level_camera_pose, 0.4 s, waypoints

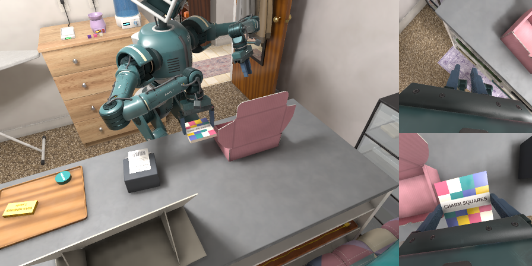R -27 679 799, 7 97 -21, -93 -1 -36, 107. L 216 643 1160, 30 93 -22, -60 0 -80, 26. Base. Camera 805, -2 66 75, 100 3 0
R493670450507597479407499464107 L554661540530593478440500420026 B500500500

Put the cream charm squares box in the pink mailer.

R533671461507597479407499464098
